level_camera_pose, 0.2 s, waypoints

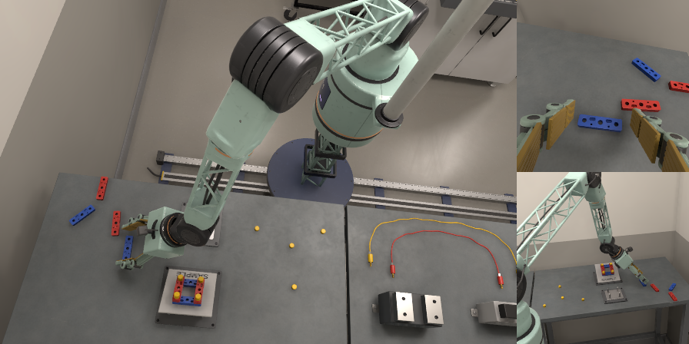R -265 1172 284, -66 75 1, 2 0 100, 98. Base. Camera 1226, 11 90 42, 99 -12 0
R434793321434575501502500600098 B500500500

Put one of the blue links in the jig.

R433795321
